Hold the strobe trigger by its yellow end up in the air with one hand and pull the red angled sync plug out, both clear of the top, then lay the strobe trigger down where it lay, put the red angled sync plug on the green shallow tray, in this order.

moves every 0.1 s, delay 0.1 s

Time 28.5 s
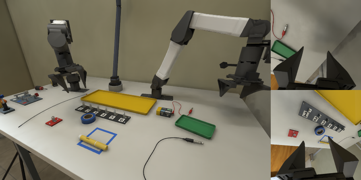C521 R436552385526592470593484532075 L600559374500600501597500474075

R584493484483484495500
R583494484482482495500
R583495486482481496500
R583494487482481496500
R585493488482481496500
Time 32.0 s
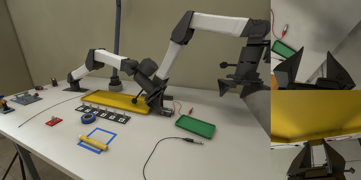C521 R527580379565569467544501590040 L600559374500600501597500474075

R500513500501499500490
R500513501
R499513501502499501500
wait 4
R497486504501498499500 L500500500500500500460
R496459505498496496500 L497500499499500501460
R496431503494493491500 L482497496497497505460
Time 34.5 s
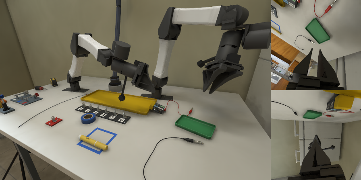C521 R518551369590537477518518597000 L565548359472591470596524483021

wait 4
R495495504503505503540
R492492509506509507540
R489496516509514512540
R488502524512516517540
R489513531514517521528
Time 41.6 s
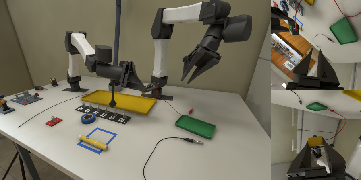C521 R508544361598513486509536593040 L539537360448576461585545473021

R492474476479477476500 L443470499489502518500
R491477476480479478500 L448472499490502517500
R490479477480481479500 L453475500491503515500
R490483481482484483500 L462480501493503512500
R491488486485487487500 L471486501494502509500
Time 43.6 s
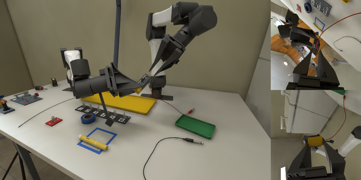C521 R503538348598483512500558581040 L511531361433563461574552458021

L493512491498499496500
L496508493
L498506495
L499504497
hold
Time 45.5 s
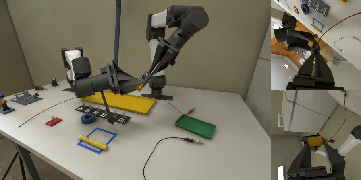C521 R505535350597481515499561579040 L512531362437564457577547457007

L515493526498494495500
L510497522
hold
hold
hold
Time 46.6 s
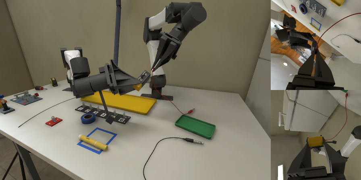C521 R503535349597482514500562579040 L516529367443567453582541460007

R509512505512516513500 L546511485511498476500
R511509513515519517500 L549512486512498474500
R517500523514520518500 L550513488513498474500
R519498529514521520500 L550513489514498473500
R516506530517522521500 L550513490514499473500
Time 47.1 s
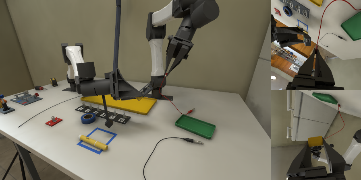C521 R506545353600497498503546589040 L530533360462583460591525466007

R511516529521523523500 L550512490514499473500
R507519524522524523500 L550512490514499473500
R506521520522524523500 L550510489514499473500
R506536521523525526500 L546508488513499475500
R507548522524524528500 L540507487512499477500
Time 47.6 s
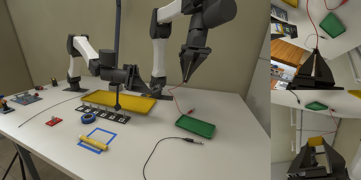C521 R514553365595524481512527596040 L545537354488595472596504471007

R508544524523524528500 L531506488511500481500
R508544526523523527500 L523504491509501486500
R507549527523523527500 L515502496507501490500
R507550527521522525500
R512551522517519520500
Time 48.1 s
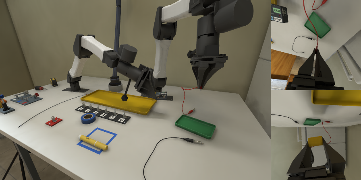C521 R521560374581551471528510595040 L554540349505598480596490472007

R516552515512515515500
R512554509509511511500
R505554503
R498549501
R496537499503505505500
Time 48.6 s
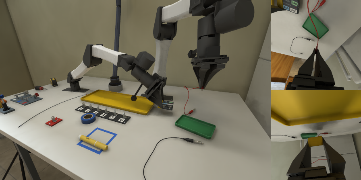C521 R528575379570564469538503592040 L555540350506598481595488472007

R499522497
hold
hold
hold
R500515497500503502532
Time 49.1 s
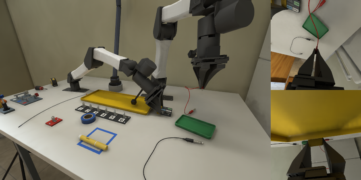C521 R527579379568566469539502592040 L555540350506598481595488472007

hold
hold
hold
L501499499
R498495498499501499500 L501507496502502500500
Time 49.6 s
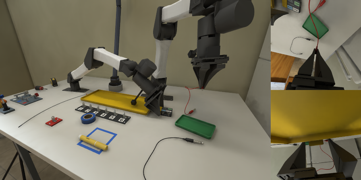C521 R527580379568567469540502592072 L555540350506598481595488472007

R494469498497498495500 L501519492501502501500
R484449503496497494500 L502537492503502503500
R470433512 L503556494506502504500
R459423519496497494500 L504572496509502505500
R454419521495498493500 L503578494511501505500
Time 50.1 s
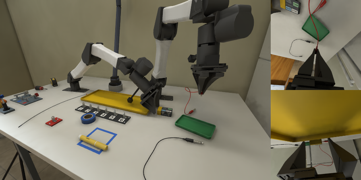C521 R518574383566569471539502592072 L555550351504599487596492471007

R457430520 L503577494509501505500
R463450517497499494500 L503573495508500505500
R475472512 L503562497506500504500
R485489507 L503549498
L502537498501501502500
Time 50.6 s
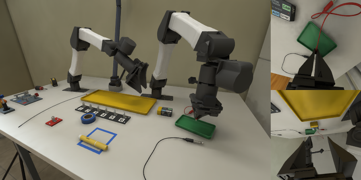C521 R506556390569565468539503592072 L556572352500600501596500471007

L502528499500501502500
L502522499
hold
hold
hold
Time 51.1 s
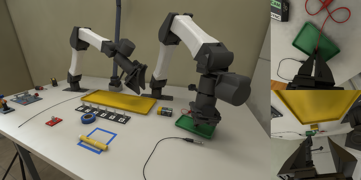C521 R505558391568566469539503592072 L556578351500600501596500471007

hold
hold
hold
hold
hold
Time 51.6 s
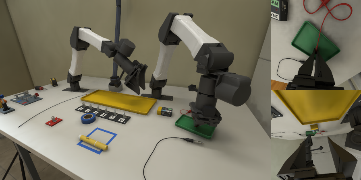C521 R505558391568566469539503592072 L556578351500600500596500471007

hold
hold
hold
L500510502501500502528
hold
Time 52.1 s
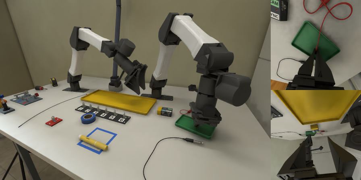C521 R505558391568566469539503592072 L556578351500600500596500471015

hold
hold
L499504503
L498487507502500503500
L498470510
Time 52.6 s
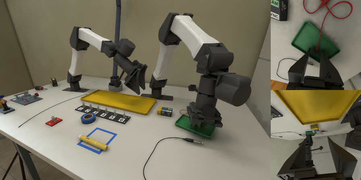C521 R505558390568566469539503592072 L556578351500600500596500471035

L497454511
L498439507
L499431501496501501500
L499433499495501500500
L499444500496501501500
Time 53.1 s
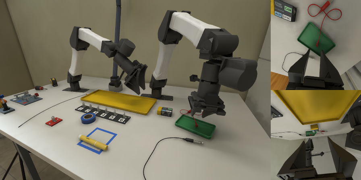C521 R505558390568566469539503592072 L556566351500600501596500471035

L499459503498501501500
L499473505
hold
hold
L499489504
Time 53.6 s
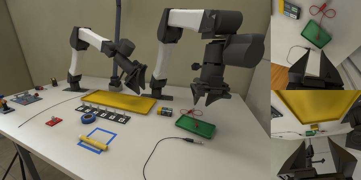C521 R505558390568566469539503592072 L556555351500600499596500471035

hold
hold
hold
hold
hold
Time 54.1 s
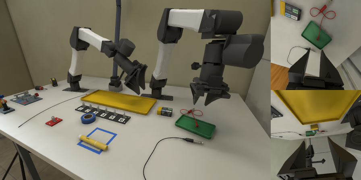C521 R505558390568566469539503592072 L556555351500600500596500471035

hold
hold
hold
hold
hold
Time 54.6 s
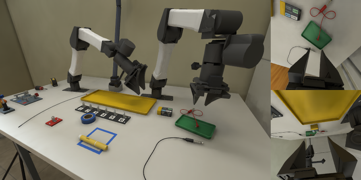C521 R505558390568566469539503592072 L556555351500600500596500471035

hold
hold
hold
hold
hold
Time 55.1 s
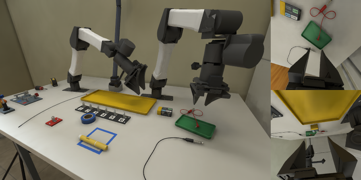C521 R505558390568566469539503592072 L556555351500600500596500471035

hold
hold
hold
hold
hold
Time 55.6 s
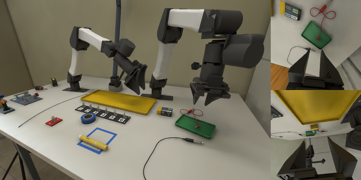C521 R505558390568566469539503592072 L556555351500600500596500471035

hold
hold
hold
hold
hold
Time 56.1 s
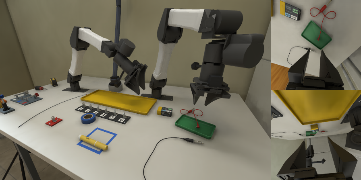C521 R505558390568566469539503592072 L556555351500600500596500471035

hold
hold
hold
hold
hold
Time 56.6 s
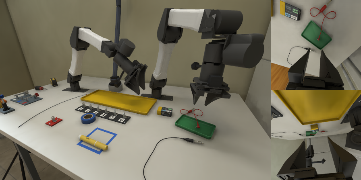C521 R505558390568566469539503592072 L556555351500600500596500471035

hold
hold
hold
hold
hold
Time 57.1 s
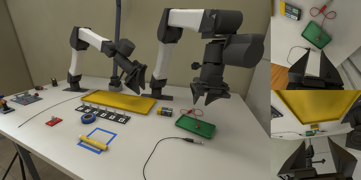C521 R505558390568566469539503592072 L556555351500600500596500471035

hold
hold
hold
hold
hold
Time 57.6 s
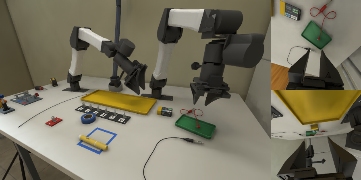C521 R505558390568566469539503592072 L556555351500600500596500471035

hold
hold
hold
hold
hold
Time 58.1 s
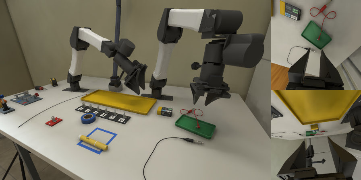C521 R505558390568566469539503592072 L556555351500600500596500471035

hold
hold
hold
hold
hold
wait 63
done
